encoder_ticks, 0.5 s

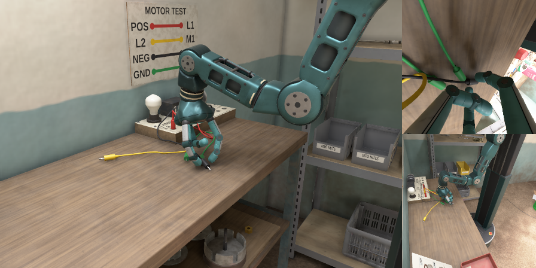R joints 13 13 99 -7 -99 -151, 409 -56 19, -31 31 -90, -64 63 44, 33, tips 0 30 106, 19 11 152, -19 11 153. Torso joints 735. Base. Camera 206 673 359, 26 -90 -34, -96 -28 1
2198,2191,3171,1967,920,333,33,0,30,106,19,11,152,-19,11,153,735,0,0,2048

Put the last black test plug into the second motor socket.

2199,2189,3161,1968,932,334,29,0,30,106,12,7,151,-12,7,151,735,0,0,2048
